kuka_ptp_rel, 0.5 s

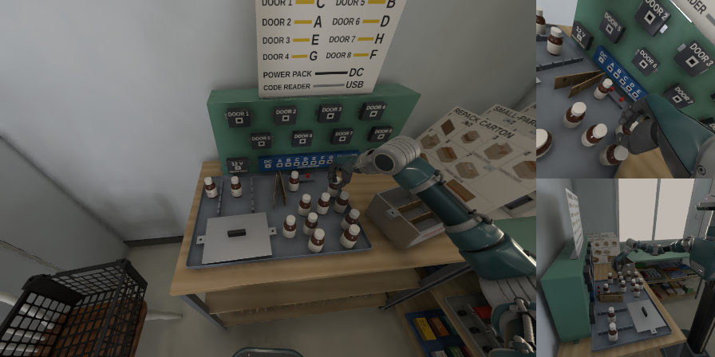R joints 48 55 -37 107 62 -73 16, 575 -214 151, 5 3 -100, 93 37 6, 13, tips 15 33 124, 23 61 126, 7 61 126, -10 40 66, -22 39 60. Torso joints 673. Base. Camera 136 -1 579, 72 3 -69, 4 -100 0

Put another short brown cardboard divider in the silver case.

PTP_REL {A1 6.14, A2 -10.75, A3 -3.97, A4 -9.06, A5 8.40, A6 -0.92, A7 -19.89}
GRIP(12.5)
